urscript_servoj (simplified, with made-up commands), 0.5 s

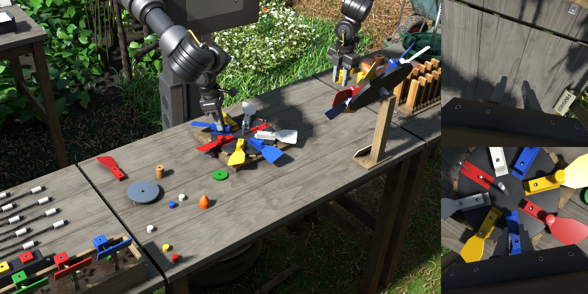R joints 79 1 -129 130 -60 -47 -19, 289 -65 63, 17 20 -97, 78 -63 0, 19. L joints 99 65 -125 130 -66 -14 -110, 350 400 146, 0 0 -100, 99 15 0, 32. Torso joints 883. Base. Camera 1664 -814 1119, -71 38 -59, 48 88 0
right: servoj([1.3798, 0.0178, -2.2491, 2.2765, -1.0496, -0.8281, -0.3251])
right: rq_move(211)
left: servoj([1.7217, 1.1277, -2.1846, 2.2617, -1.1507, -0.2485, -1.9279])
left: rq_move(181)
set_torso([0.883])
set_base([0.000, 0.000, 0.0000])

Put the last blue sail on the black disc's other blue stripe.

right: servoj([1.3147, 0.0620, -2.2107, 2.2390, -1.0748, -0.8452, -0.3946])
right: rq_move(254)
left: servoj([1.7214, 1.1275, -2.1846, 2.2605, -1.1502, -0.2482, -1.9288])
set_base([0.000, 0.000, -0.0001])
